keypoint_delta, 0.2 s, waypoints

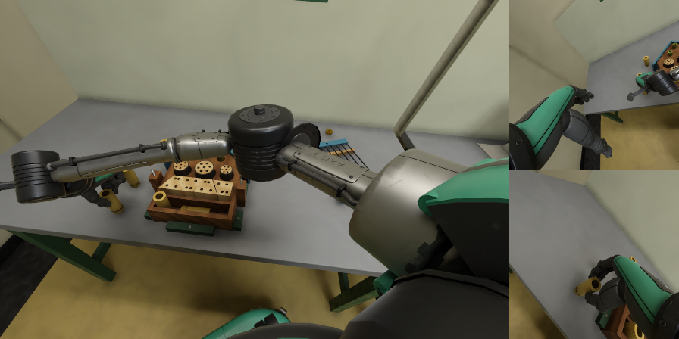R -342 436 288, 0 100 -1, -24 0 97, 22, tips 15 30 124, 24 68 125, 6 66 125, -10 43 56, -22 42 51. L -464 107 89, 0 100 0, 32 0 -95, 96, tips 15 12 123, 21 -106 124, 4 -106 125, -13 -107 122, -28 -104 102. Base. Head -28 43. Camera 504, 3 74 67, 100 -5 0

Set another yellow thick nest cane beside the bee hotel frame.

R500503500496501515503501486t502512497i499492498m500498499r500500500l501499500 L500500500 B500500500
